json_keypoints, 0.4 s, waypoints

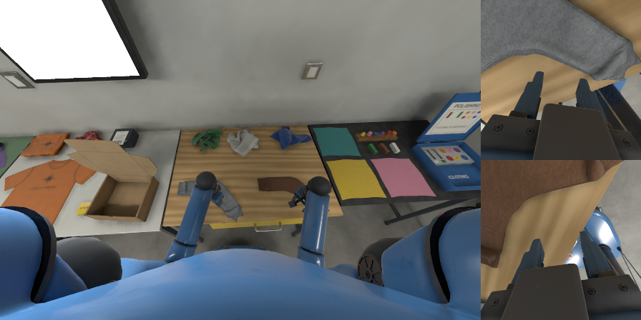R 357 -286 883, 5 0 -100, -80 -59 -4, 55. L 377 126 875, 2 -1 -100, -58 -82 -1, 50. Base. Head 0 56. Camera 101 0 1642, 56 0 -83, 0 -100 0
{"right": {"points": [351.8, -286.3, 1002.5, 387.7, -263.7, 884.1, 327.2, -308.4, 881.2]}, "left": {"points": [373.8, 126.9, 995.4, 356.5, 97.4, 875.1, 397.0, 154.8, 875.7]}, "base": [0.0, 0.0, 0.000], "head": [0.001, 0.977]}

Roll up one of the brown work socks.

{"right": {"points": [365.7, -412.5, 974.3, 396.1, -390.4, 854.2, 335.9, -436.3, 854.4]}, "left": {"points": [345.4, 34.5, 970.0, 317.9, 12.4, 850.0, 371.6, 57.7, 849.9]}, "base": [0.0, 0.1, 0.000]}
